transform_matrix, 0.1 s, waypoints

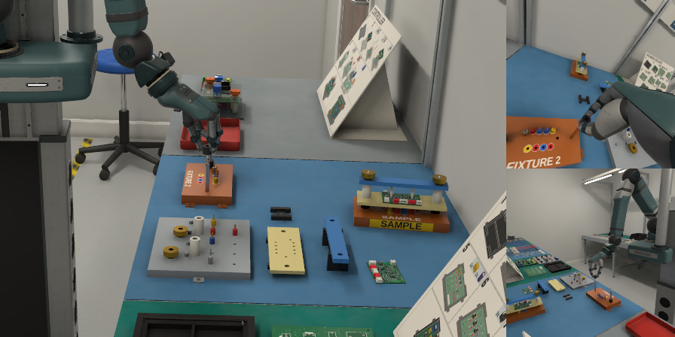R 175 428 119, -18 21 -96, 60 80 7, 4, tips 15 33 124, 16 59 125, 7 45 64. Base. Camera 1737 321 679, -93 12 -36, 11 99 4
matrix: -0.784 0.595 -0.175 0.175 0.561 0.801 0.209 0.428 0.265 0.066 -0.962 0.119; gripper: 0.004; thumb: 0.015 0.033 0.124; index: 0.016 0.059 0.125; middle: 0.007 0.045 0.064
base: 0.000 0.000 0.000

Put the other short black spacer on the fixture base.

matrix: -0.780 0.600 -0.180 0.175 0.567 0.798 0.204 0.429 0.266 0.057 -0.962 0.109; gripper: 0.000; thumb: 0.016 0.044 0.121; index: 0.017 0.049 0.122
